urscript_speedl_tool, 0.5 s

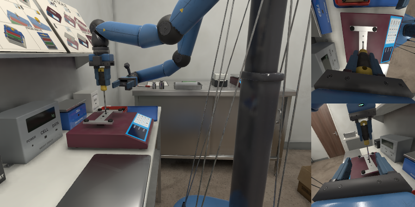R -179 152 976, -25 6 -97, -97 0 25, 70. L -232 118 845, 0 100 0, 97 0 -23, 31. Base. Camera 363, 0 25 97, 100 1 0

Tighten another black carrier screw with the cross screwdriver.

speedl(in_tool([0.000, 0.000, 0.000, 0.00, 0.00, 0.00]), a=5) # right
rq_move(66) # right
speedl(in_tool([0.000, -0.002, 0.015, 0.00, 0.01, 1.22]), a=5) # left
rq_move(255) # left
set_base([0.000, 0.000, 0.000])
